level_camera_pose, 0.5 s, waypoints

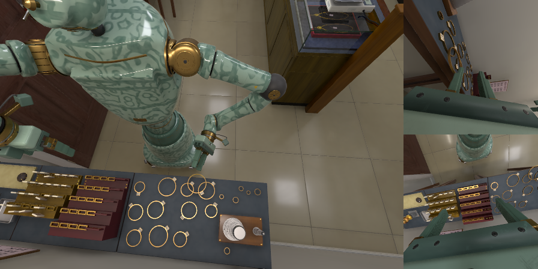R -444 468 160, 0 100 0, 100 0 -4, 110. L -48 747 182, -35 7 -94, -43 -90 9, 33. Base. Camera 1650, -3 92 40, 100 4 0
R389617290500600500600500496110 L488687296465507406457410509033 B500500500

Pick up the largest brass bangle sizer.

L488692297483502402485401501033
